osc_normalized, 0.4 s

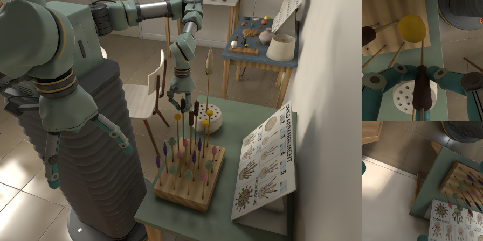R 431 -282 498, 0 0 -100, 0 100 0, 142, tips 0 -82 147, 71 41 147, -71 41 147. L 398 202 249, -1 -3 -100, -89 -45 2, 12, tips 0 14 146, 13 -7 146, -12 -7 146. Base. Camera 761 -485 862, -36 66 -66, 89 45 -4

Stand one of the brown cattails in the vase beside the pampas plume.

[0.000, 0.000, 0.000, 0.000, 0.000, 0.000, -1.00, 0.000, 0.000, 0.000, 0.000, 0.000, 0.000, 0.000, 0.000, 0.000, -0.013, -0.023, 0.354, 0.006, -0.012, 0.007, 1.00, 0.000, 0.000, 0.000, 0.000, 0.000, 0.000, 0.000, 0.000, 0.000, 0.000, 0.000, 0.000]
